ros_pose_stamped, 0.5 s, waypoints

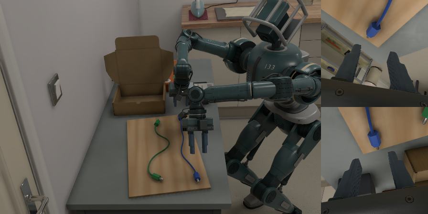R 482 -119 908, -14 -32 -94, 87 -48 4, 42. L 627 223 907, 28 43 -86, -96 13 -25, 42. Base. Camera 1267 1149 1730, -41 -77 -49, -86 50 -7
right_pose: {position: {x: 0.4819, y: -0.1191, z: 0.9084}, orientation: {x: 0.849, y: 0.497, z: -0.145, w: 0.106}}
right_gripper: {position: 0.0416}
left_pose: {position: {x: 0.6269, y: 0.2227, z: 0.9071}, orientation: {x: -0.655, y: 0.706, z: 0.064, w: 0.261}}
left_gripper: {position: 0.0415}
base: {forward: 0.0000, left: 0.0000, turn_left: 0.000}

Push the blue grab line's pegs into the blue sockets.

right_pose: {position: {x: 0.4868, y: -0.1225, z: 0.8646}, orientation: {x: 0.812, y: 0.505, z: -0.249, w: 0.156}}
left_pose: {position: {x: 0.6488, y: 0.2321, z: 0.8653}, orientation: {x: -0.508, y: 0.806, z: 0.165, w: 0.254}}
